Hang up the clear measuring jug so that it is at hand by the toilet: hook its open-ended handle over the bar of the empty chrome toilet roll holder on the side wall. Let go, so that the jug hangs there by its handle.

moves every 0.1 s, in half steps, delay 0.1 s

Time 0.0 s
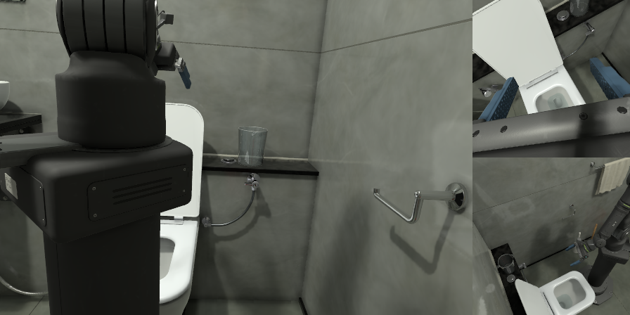C514 R458510470517562577598500478110

hold
R503500512499500498500
R509500529498502496500
R518498549498502495500
R526498567495504494500
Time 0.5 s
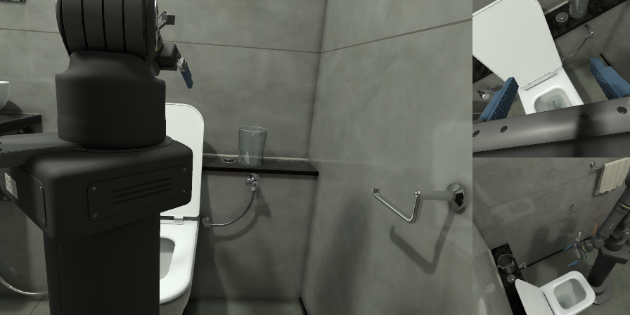C514 R460510476519562576597497478110

R531498583494504492500
R535500598495504489500
R540500605495504489500
R543502606493504490488
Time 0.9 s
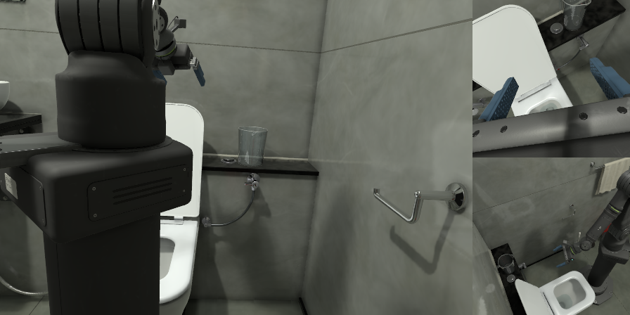C514 R468510496526564572596489475110

R545502605494502492500
R545504605496500491468
R549504603497498493500
R550506600497496497479
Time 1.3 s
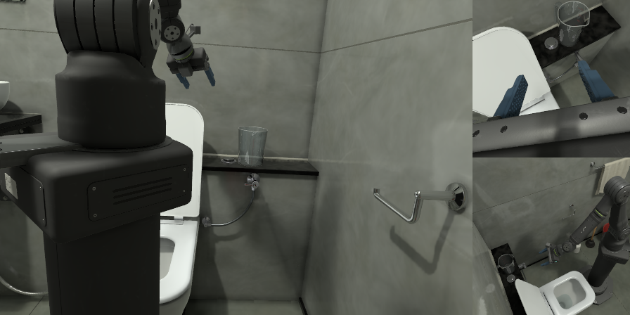C514 R477511516530565570595483475078

R553514594495492502500
R558524590494486507488
R561536582497480512500
R560544576500476515500
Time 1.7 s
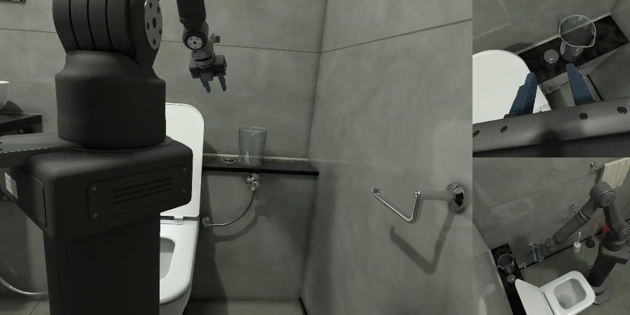C514 R489515536523568569597485483046

R557548564502478514500
R546542549507482510500
R540538546510486508500
R538546546511488506500
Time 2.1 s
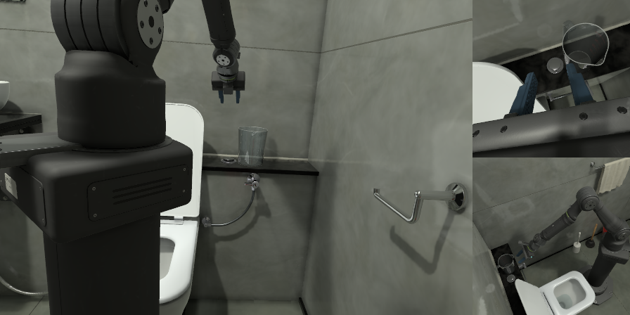C514 R501526550504567574600495499046

R532560547510490502500
R524562544506494499500
R518556540505496498500
R508540532505498498500
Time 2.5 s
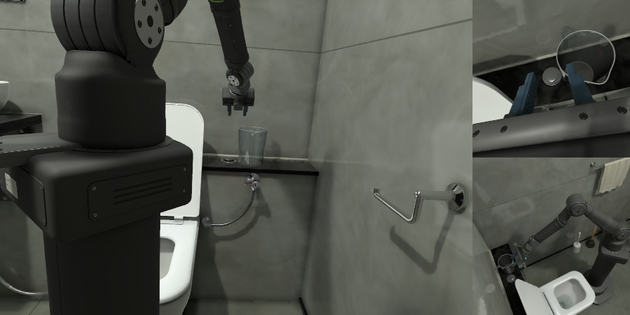C514 R507539560500563578600495504046

R504530523504500498500
R500518515
R501508506502500499500
hold
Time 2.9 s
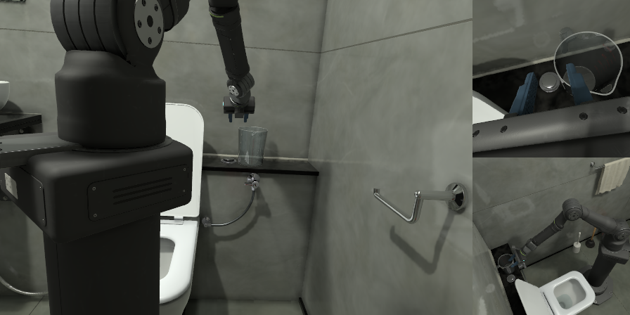C514 R507543564500561579600494504046

hold
hold
R503514512
R508530523
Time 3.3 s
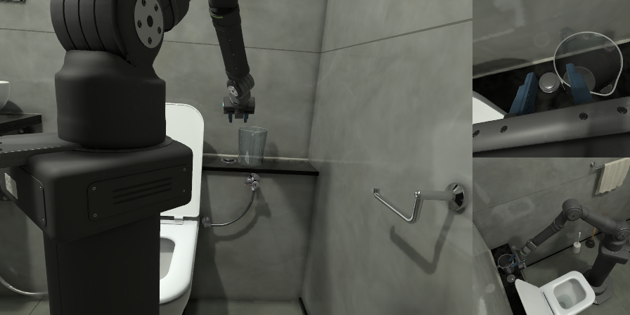C514 R508545565500561579600494504046

R509540529
R508542532
R504542533
R504534529500502500500
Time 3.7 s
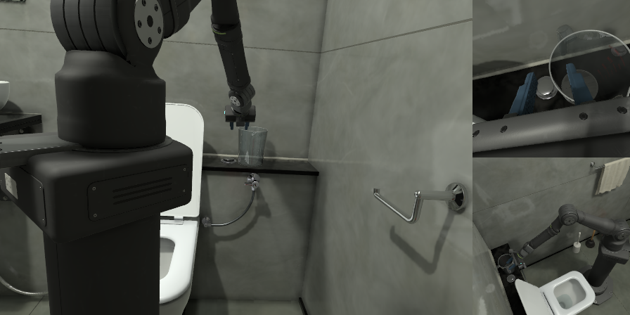C514 R509554571500561579600494504046

R502526523
R502518519500500500500
R500512511
hold
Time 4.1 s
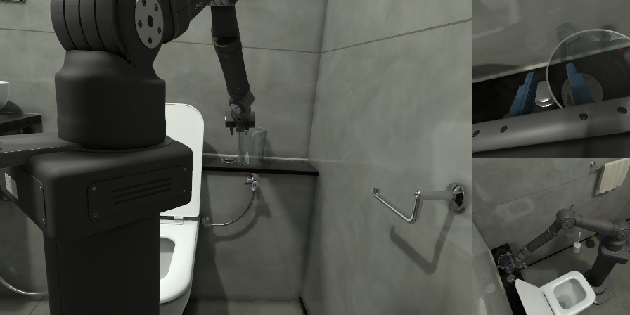C514 R510558575501562579600494504046

R500500500
R502500499500500500460
R500500500500500500460
R500500500500500500460
hold
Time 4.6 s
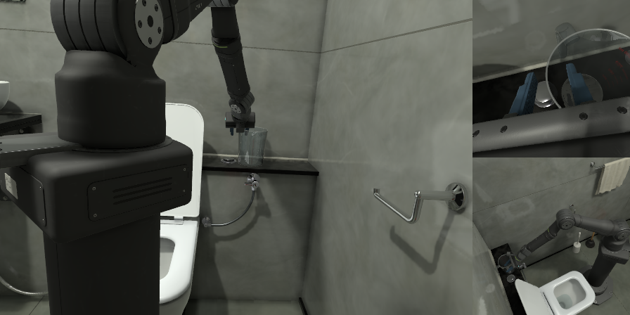C514 R510558575501562579600494504035

R500500500500500500464
hold
R500498500
R500486500
